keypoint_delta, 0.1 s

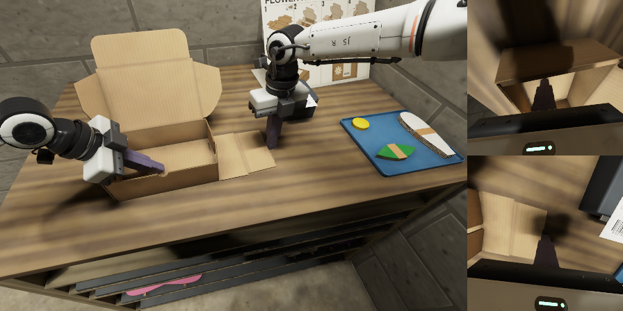R 104 432 408, 1 100 -5, 94 1 33, 0. L -190 425 317, 44 84 31, -33 -16 93, 0. Base. Head -3 50. Camera 1264, 0 76 64, 100 0 0

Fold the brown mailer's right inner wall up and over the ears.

R493498496494501507503501510 L500516501497501500500502492 B500500500 E501500
